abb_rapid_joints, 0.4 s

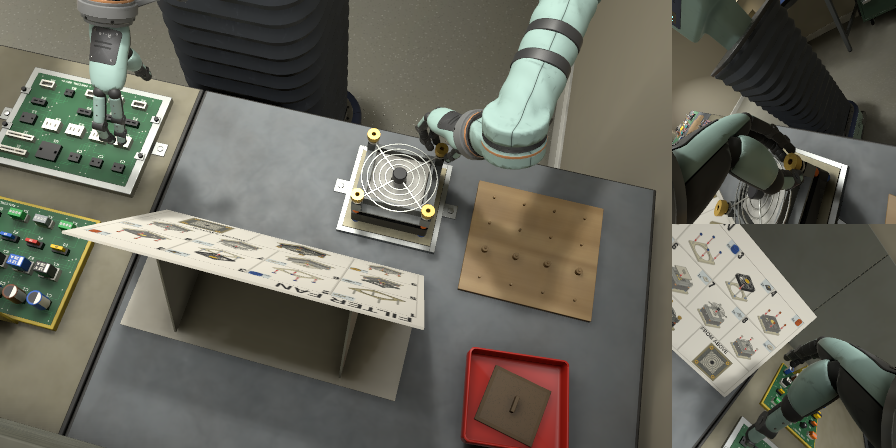R joints 122 25 -119 104 -126 59 -80, 463 15 244, 0 0 -100, 100 0 0, 81, tips 13 -10 103, 18 89 104, 3 90 105. L joints 21 69 -31 83 143 -113 -78, 337 414 97, 0 0 -100, 53 85 0, 19, tips 12 -22 104, 20 -54 105, 6 -53 105. Torso joints 375. Base. Camera 841 386 933, -38 -10 -92, -25 97 0
T_ROB_R: MoveAbsJ [121.8,25.1,-119.0,104.3,-125.8,58.9,-80.5], vmax, fine, tool0;
T_ROB_R: g_MoveTo 80.6;
T_ROB_R: Set_thumb [12.6,-10.3,103.3];
T_ROB_R: Set_index [17.8,89.0,104.3];
T_ROB_R: Set_middle [3.4,89.6,105.3];
T_ROB_L: MoveAbsJ [21.4,68.9,-30.8,82.9,143.3,-113.4,-77.7], vmax, fine, tool0;
T_ROB_L: g_MoveTo 18.6;
T_ROB_L: Set_thumb [11.8,-22.4,104.5];
T_ROB_L: Set_index [20.1,-53.8,104.9];
T_ROB_L: Set_middle [5.5,-53.3,104.8];
Set_torso [374.7];
Set_base [0.0,0.0,0.0];

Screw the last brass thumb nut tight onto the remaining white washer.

T_ROB_R: MoveAbsJ [121.6,25.2,-119.0,104.3,-125.8,58.7,-80.6], vmax, fine, tool0;
T_ROB_L: MoveAbsJ [-2.6,75.3,-14.6,97.8,126.6,-67.2,-52.9], vmax, fine, tool0;
T_ROB_L: g_MoveTo 19.0;
T_ROB_L: Set_thumb [12.1,-23.2,104.3];
T_ROB_L: Set_index [20.0,-54.1,104.9];
T_ROB_L: Set_middle [5.5,-54.3,104.9];
